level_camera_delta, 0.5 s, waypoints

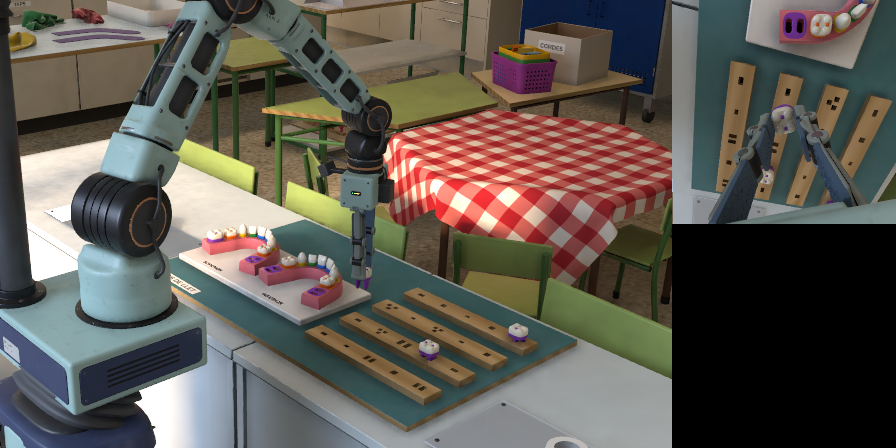R 64 737 1662, 1 100 -1, 33 0 94, 26. Base. Camera 882, 1 37 93, 100 -2 0

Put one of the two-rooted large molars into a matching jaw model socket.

R385500617501431501494 B500500500
